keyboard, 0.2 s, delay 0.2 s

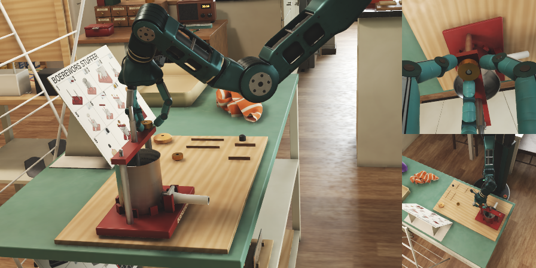R -159 423 1283, 0 100 0, 56 0 -83, 36, tips 0 -27 151, 22 13 151, -23 13 152. Base. Camera 629, -3 34 94, 100 8 0

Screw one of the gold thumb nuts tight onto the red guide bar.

> d1 s1 q7 z8
